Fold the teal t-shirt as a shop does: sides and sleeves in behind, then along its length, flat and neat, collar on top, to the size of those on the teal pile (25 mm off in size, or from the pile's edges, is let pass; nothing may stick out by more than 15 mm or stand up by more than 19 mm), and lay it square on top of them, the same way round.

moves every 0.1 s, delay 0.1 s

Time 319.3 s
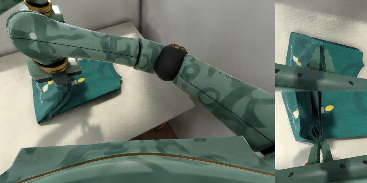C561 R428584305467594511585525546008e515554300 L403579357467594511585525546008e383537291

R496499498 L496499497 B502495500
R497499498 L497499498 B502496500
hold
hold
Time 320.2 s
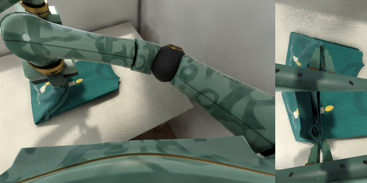C561 R426584304467594511585525546008e514554299 L401579356467594511585525546008e381537290

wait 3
R501497499 L500497499
R501495499 L501495499
R501493500 L501493499
R501492500 L501492499
R501491499 L501491499
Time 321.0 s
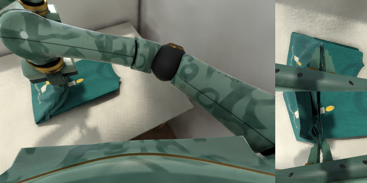C561 R427582304467594511585525546008e514553300 L401577356467594511585525546008e381536290

R501490498 L501490499
R501490499 L501490499
R501490500 L501490499
R501489500 L501489500
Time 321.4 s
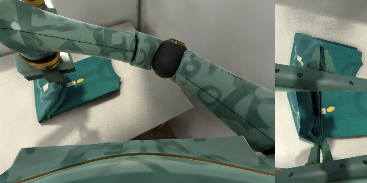C561 R427578304467594511585525546008e514550300 L402573356467594511585525546008e381534290

R501489499 L501490499
R501491499 L501491499
R501492499 L501491499
R501493500e500492502 L501493499
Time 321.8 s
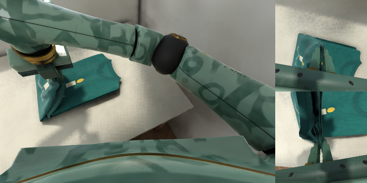C561 R427574304467594511585525546008e513547301 L402569356467594511585525546008e382531290

R501495500e502490503 L501495500501500500500
R501497500e502491503 L500496500
hold
hold
